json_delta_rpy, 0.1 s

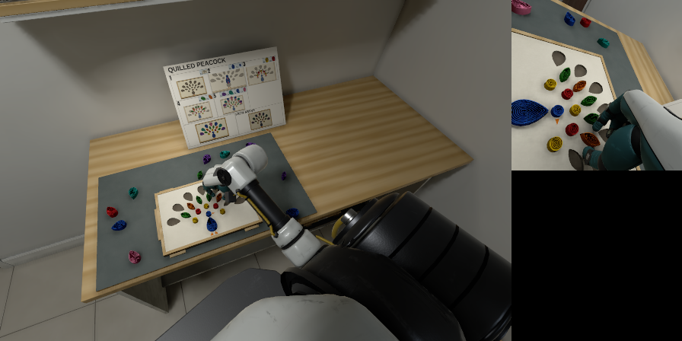R 435 -225 34, 0 0 -100, 84 55 0, 13, tips 15 27 124, 15 66 125, 6 43 72, -10 40 64, -21 40 58. Base. Head -40 52. Camera 55 -52 700, 45 -40 -80, -65 -76 1

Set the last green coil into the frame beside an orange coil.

{"arm": {"position": {"x": 2.0, "y": -0.3, "z": 6.4}, "grip": 0.10, "little": {"little_x": -0.1, "little_y": -1.0, "little_z": -0.2}}}
